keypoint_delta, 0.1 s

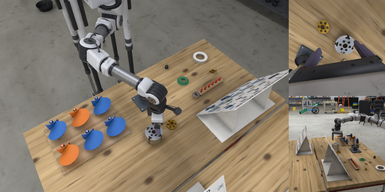R 59 825 431, 9 100 0, -10 0 -99, 104. Base. Camera 952, -1 82 57, 100 1 0

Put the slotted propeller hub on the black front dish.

R490523477481503499481501499 B500500500
